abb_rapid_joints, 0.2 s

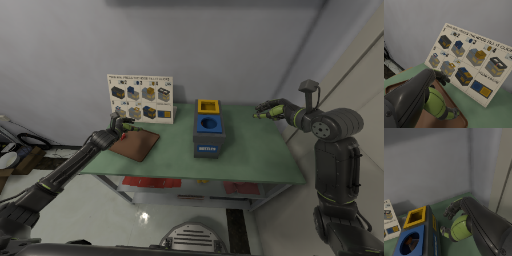R joints 24 33 2 129 39 -87 74, 500 -228 315, 41 65 -65, 85 -52 1, 23, tips 15 28 125, 24 66 125, 6 66 125, -10 40 66, -21 39 59. L joints 17 52 -26 99 17 -40 108, 586 335 128, 59 -52 -62, -65 -76 1, 68, tips 15 -5 124, 24 -89 126, 6 -88 125, -10 -40 66, -21 -39 59. Torso joints 454. Base. Head 3 47. Camera 102 5 643, 68 3 -73, 5 -100 0
T_ROB_R: MoveAbsJ [24.0,32.5,2.4,129.3,38.8,-87.1,73.7], vmax, fine, tool0;
T_ROB_R: g_MoveTo 22.8;
T_ROB_R: Set_thumb [15.2,27.9,124.5];
T_ROB_R: Set_index [23.9,65.8,125.2];
T_ROB_R: Set_middle [6.1,65.7,125.1];
T_ROB_R: Set_ring [-10.0,40.3,65.8];
T_ROB_R: Set_little [-21.3,39.0,59.2];
T_ROB_L: MoveAbsJ [17.3,51.7,-26.3,98.9,17.2,-39.9,107.9], vmax, fine, tool0;
T_ROB_L: g_MoveTo 68.3;
T_ROB_L: Set_thumb [15.0,-5.2,124.3];
T_ROB_L: Set_index [23.8,-88.6,125.7];
T_ROB_L: Set_middle [6.1,-88.4,125.2];
T_ROB_L: Set_ring [-9.8,-40.5,66.1];
T_ROB_L: Set_little [-21.4,-39.4,59.4];
Set_torso [454.0];
Set_base [0.0,0.0,0.0];
Set_head [2.9,47.0];

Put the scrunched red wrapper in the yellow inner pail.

T_ROB_R: g_MoveTo 22.6;
T_ROB_R: Set_thumb [15.1,27.4,123.7];
T_ROB_R: Set_index [23.5,65.7,125.2];
T_ROB_R: Set_middle [6.1,65.1,125.0];
T_ROB_R: Set_ring [-10.1,40.2,65.8];
T_ROB_R: Set_little [-21.0,39.0,59.3];
T_ROB_L: MoveAbsJ [11.2,52.1,-20.7,96.4,12.8,-38.5,112.1], vmax, fine, tool0;
T_ROB_L: g_MoveTo 68.7;
T_ROB_L: Set_thumb [15.0,-4.6,124.4];
T_ROB_L: Set_index [23.8,-88.8,125.7];
T_ROB_L: Set_middle [6.0,-88.6,125.2];
T_ROB_L: Set_ring [-9.9,-40.1,65.6];
T_ROB_L: Set_little [-20.7,-38.9,59.3];
